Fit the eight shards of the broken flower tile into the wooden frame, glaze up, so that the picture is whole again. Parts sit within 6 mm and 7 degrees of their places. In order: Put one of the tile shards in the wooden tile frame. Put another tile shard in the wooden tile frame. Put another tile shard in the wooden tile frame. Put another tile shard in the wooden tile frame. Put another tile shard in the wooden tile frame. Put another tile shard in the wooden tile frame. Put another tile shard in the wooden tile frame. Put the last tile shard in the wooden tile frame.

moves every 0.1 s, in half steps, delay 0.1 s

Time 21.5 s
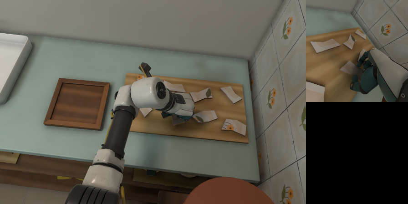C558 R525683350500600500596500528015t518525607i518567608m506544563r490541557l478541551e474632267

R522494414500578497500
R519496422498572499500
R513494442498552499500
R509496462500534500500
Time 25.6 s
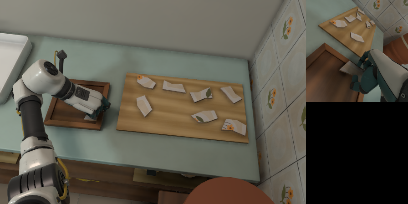C558 R457687354500600500600500494016t518525607i518567608m506545563r490542556l478542551e448634277

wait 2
R495498496
R491500496503498500500t498507496r499501500
R488500496
R492502497
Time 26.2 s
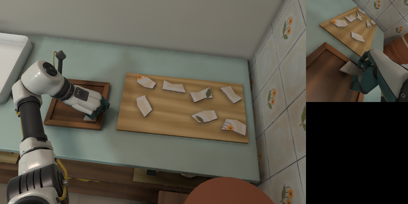C558 R456687354500600501600500495016t517525607i518567608m506545563r490542556l478542550e447634276

R497506498
R498508496
R500508497
R500508497
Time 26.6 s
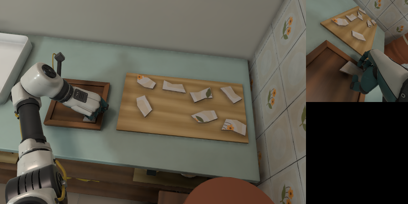C558 R455689354500600501600500495016t517525607i518567608m506545563r489543556l478542550e447634276

R502506494
R504500491
hold
hold
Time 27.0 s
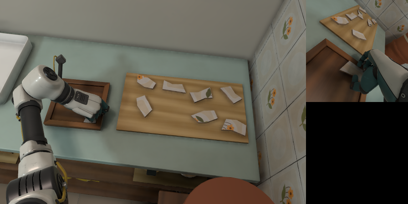C558 R456690353500600501600500495016t517525607i518567608m506545563r489543556l478542550e447635275

hold
Rt499506498i501492497
Rt499502499i500497499
Rt500499500i500501500
Rt500497500i500503500
Rt500494501i500506500
Rt498491502i498513502m500499505r500499504l500499501
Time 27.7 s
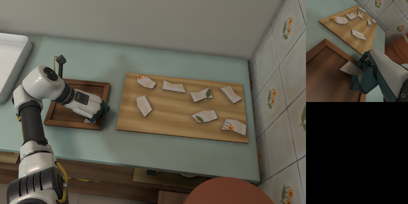C558 R456690353500600501600500495017t517524607i518568608m506545563r489543556l478542550e447635275

Rt498491502m500499506l501498505
Rm500500506r500498507l501497505
Ri499503501m500500506l501499505
Ri499502501m500499505r500499504l500500503
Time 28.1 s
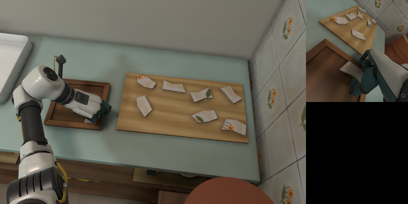C558 R456690353500600501600500495033t516514609i516579610m506544568r490541561l478540555e447635275

Rm500499504l500500503
Rr500500502
R500496497
R500490497i499502501l501500501
R500482497i499502500
